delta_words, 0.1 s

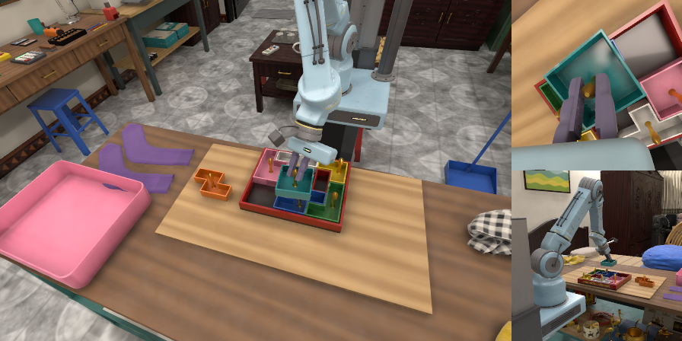R 50 478 442, -32 86 -40, -77 1 64, 13. Base. Camera 625, -6 72 69, 100 8 0

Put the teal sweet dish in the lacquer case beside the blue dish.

R left 50 down 4 away 20 cw 3 close 5 B500500500
